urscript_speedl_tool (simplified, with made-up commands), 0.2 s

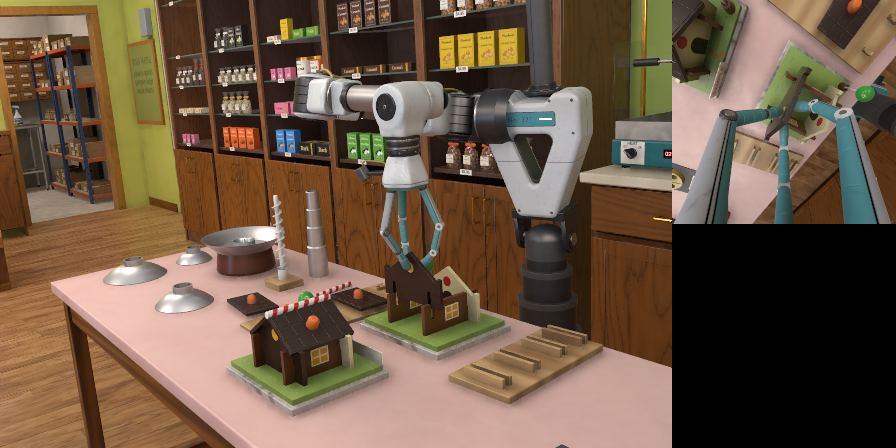R 110 358 1221, 1 100 1, 82 -2 57, 19, tips 0 -7 198, 17 10 200, -18 10 200. Base. Camera 502, -2 22 98, 100 8 0

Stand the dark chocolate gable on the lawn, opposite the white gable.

speedl(in_tool([0.001, -0.001, 0.056, 0.00, 0.00, 0.00]), a=5)
rq_move(250)
set_thumb([0.000, 0.000, 0.000])
set_index([0.000, 0.000, 0.000])
set_middle([0.000, 0.000, 0.000])
set_base([0.000, 0.000, 0.00])
